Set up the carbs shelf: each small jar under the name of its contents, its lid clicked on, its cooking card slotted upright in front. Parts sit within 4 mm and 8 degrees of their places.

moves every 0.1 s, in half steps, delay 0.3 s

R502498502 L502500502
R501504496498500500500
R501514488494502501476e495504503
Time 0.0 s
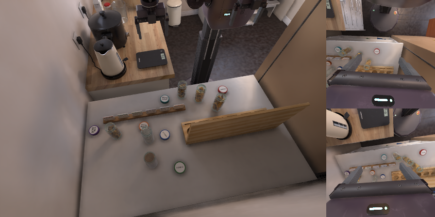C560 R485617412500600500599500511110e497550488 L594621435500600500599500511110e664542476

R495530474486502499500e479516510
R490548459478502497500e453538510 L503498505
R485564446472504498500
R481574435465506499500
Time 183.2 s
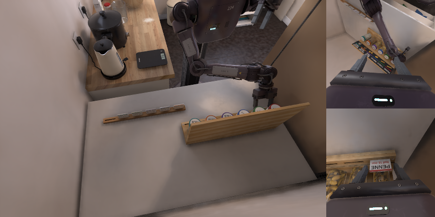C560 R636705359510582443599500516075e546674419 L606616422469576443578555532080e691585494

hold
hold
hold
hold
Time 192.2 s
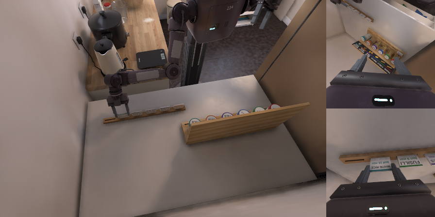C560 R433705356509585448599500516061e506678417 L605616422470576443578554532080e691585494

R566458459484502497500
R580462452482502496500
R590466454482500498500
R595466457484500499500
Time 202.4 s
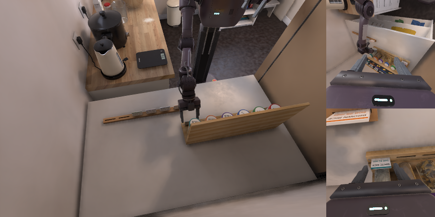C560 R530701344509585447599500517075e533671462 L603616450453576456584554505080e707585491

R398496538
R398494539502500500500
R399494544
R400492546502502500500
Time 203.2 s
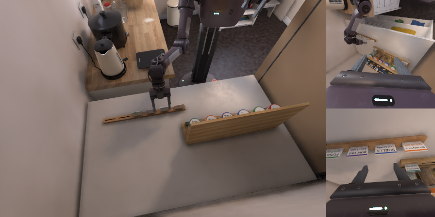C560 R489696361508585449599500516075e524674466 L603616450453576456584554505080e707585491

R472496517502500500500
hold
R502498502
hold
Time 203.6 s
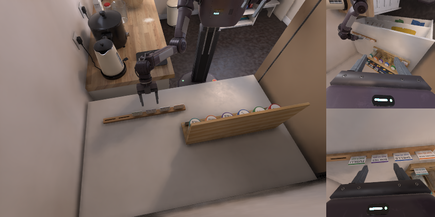C560 R473696369508587451599500516075e518672466 L603616450453576456584554505080e707585491

hold
hold
R503498503
hold
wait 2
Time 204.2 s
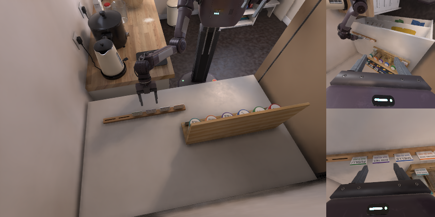C560 R473696369508587452599500517075e518672465 L603616450453576456584554505080e707585491

R503510495
R503524486
R505538478
R505546475
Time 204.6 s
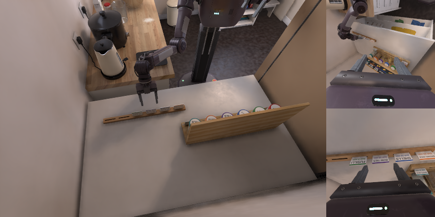C560 R473696369508587452599500517075e518672466 L603616450453576456584554505080e707585491

R504536482
R502520490
hold
R502498502
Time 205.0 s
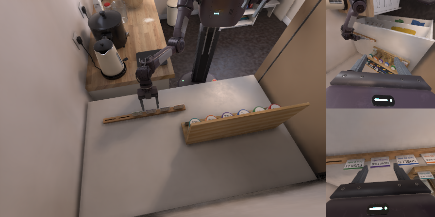C560 R474704364508587452599500517075e515671466 L603616450453576456584554505080e707585491

R502496502500500500482
R502498502
hold
hold
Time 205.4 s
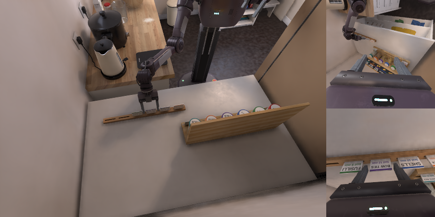C560 R474707363508587452599500517075e514671466 L603616450453576456584554505080e707585491

hold
hold
R502498502500500500495
hold
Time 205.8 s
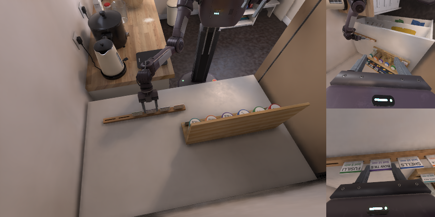C560 R474707363508587452599500517061e514671466 L603616450453576456584554505080e707585491

hold
R502488502
R504478501
R511466498
R521460496498500500500
R546464487
R572474479498500498500
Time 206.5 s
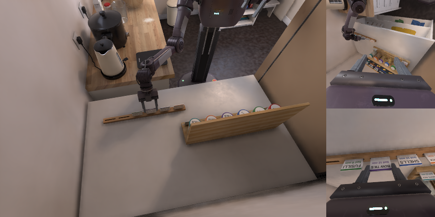C560 R475704362508588452599500516061e514670465 L603616450453576456584554505080e707585491

R592482479497500495500
R604486483
R608488490498500498500
R609486497499500496500
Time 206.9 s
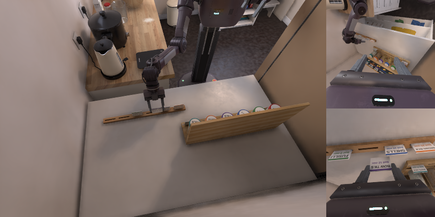C560 R487697359509587451599499516061e519670464 L603616450453576456584554505080e707585491

R610490503499498496500
R607492506499498496500
R607494506497500495500
R607496505497500497500
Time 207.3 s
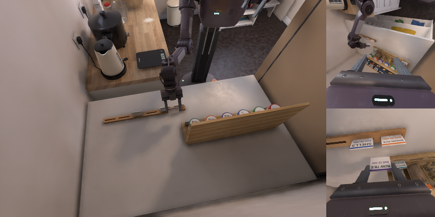C560 R511695357512586450599496516061e530674465 L603616450453576456584554505080e707585491

R608498503495498497500
R608502501493498496500
R606508494491500496500
R603510485489500496500
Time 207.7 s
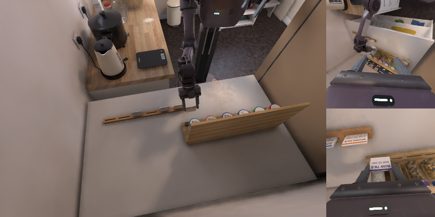C560 R535694358514584448598494517061e539678469 L603616450453576456584554505080e707585491

R599514478487500495500
R589516476487498495500
R564512479489498496500
R540506486492500498500
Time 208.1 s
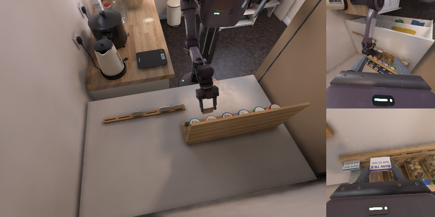C560 R560696355516580442598493518061e543681473 L603616450453576456584554505080e707585491

R517502496496500499500
R502500500
hold
hold
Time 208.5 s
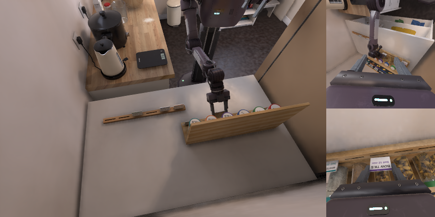C560 R573699351518575437598492519061e545680472 L603616450453576456584555505080e707585491

hold
hold
hold
R495498503
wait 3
R500504500
